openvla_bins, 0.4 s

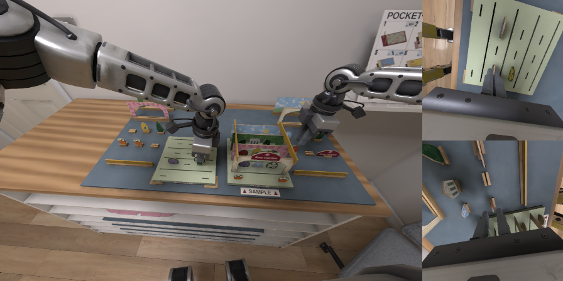R 313 -4 491, -5 70 71, -7 71 -70, 18. L -37 57 462, -16 69 71, 7 -71 70, 2. Base. Head -6 46. Camera 1299, 0 -70 -72

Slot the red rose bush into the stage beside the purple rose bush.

128 132 133 128 128 128 41 128 128 128 128 128 128 0 128 128 128 128 128
